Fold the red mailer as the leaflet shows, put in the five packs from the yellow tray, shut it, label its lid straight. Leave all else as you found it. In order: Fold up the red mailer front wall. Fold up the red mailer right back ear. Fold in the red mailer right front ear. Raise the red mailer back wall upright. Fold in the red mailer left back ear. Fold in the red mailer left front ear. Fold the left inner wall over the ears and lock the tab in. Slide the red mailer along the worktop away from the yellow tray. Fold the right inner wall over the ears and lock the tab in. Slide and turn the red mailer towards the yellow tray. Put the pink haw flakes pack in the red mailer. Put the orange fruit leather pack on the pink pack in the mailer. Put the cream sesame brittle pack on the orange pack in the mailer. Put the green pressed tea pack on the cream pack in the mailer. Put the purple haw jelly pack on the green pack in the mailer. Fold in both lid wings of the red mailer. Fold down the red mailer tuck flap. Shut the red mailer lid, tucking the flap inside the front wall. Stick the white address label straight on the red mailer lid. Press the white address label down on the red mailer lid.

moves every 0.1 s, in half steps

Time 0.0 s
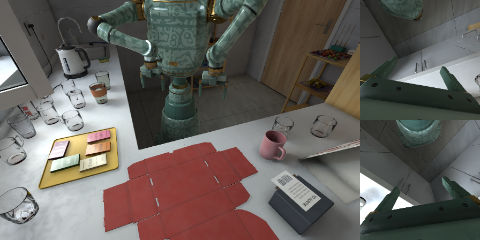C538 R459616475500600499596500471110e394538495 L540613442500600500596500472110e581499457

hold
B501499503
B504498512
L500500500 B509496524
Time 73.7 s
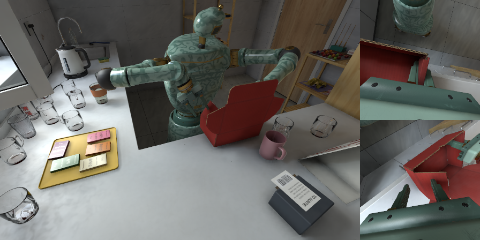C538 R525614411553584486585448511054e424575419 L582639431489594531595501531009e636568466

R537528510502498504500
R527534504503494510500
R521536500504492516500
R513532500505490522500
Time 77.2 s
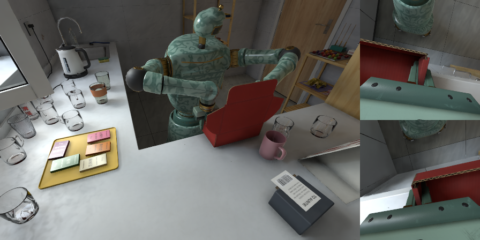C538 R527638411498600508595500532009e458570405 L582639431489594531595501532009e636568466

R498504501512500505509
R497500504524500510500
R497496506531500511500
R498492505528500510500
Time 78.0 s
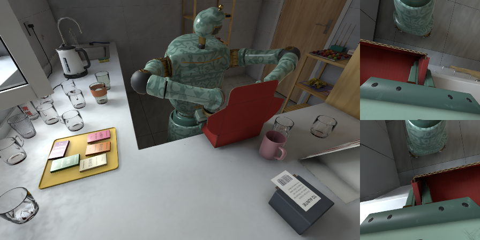C538 R527638412489594533594500533010e463572404 L582639431488594532595501533009e636568466

hold
hold
hold
hold
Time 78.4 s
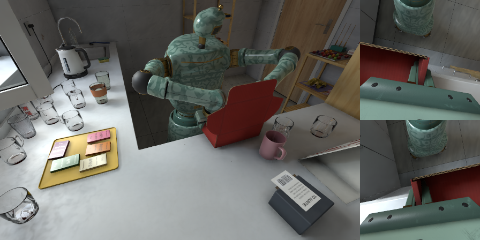C538 R527638412488593534594500533010e464573404 L582639431488594532595501533009e636569466

L500508500502500499514
L501506497504496500507
L503508496
L504508498504500500500
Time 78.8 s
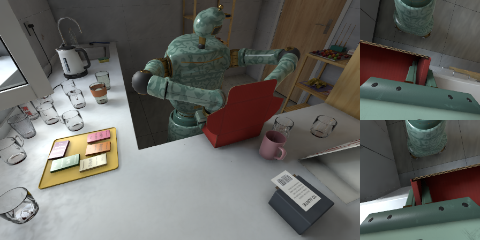C538 R527638412488593534595500532010e464573404 L582639431488594533594500534016e636569466

R501508497503500501500 L502512499505500502500
L502514499
hold
hold
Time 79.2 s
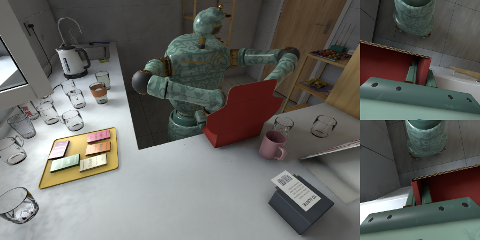C538 R527638412488593534595500532009e464573404 L582639431488594532594500534016e636569465

hold
R500502500503500501490 L501504502508500502484
R500498500 L501500502
L499500503
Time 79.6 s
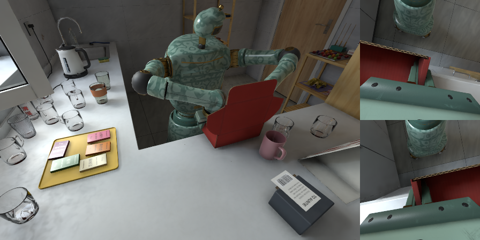C538 R527638412488593535595500532009e463573404 L582639431488594533594500534009e636569466

R499496503 L499498503
R499488503 L499490503
R499478503 L499482503
R500482500 L499482503
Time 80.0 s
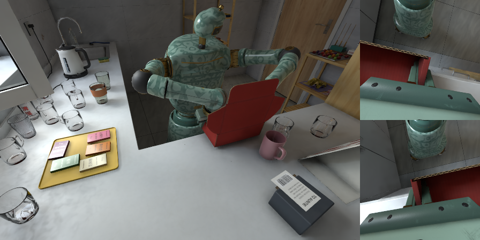C538 R527635412487592536595500532009e464571404 L582637431487593535594500534009e635568466

hold
R500500500
hold
L499500503
hold
